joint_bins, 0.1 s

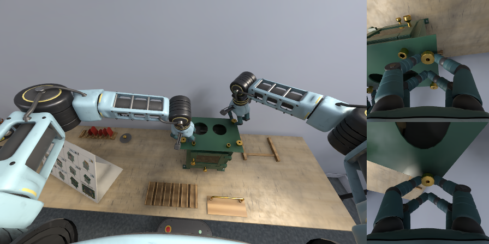R joints 86 36 -95 80 -107 87 -161, 571 -234 300, 12 -23 -97, 89 45 0, 17, tips 18 -16 130, 19 16 131, -19 5 126, -19 -5 126. L joints 89 24 -101 106 -109 76 166, 458 20 299, 25 -5 -97, 17 99 0, 17, tips 19 16 130, 19 -17 131, -19 -5 126, -19 5 126. Torso joints 850. Base. Camera 132 4 785, 64 4 -77, 6 -100 0

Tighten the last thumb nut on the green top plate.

127 125 129 123 130 133 145 4 128 128 128 128 128 128 128 128 127 128 129 127 128 130 127 129 129 122 107 3 128 127 128 128 129 128 128 129 128 128 126 128 128 128 128 128
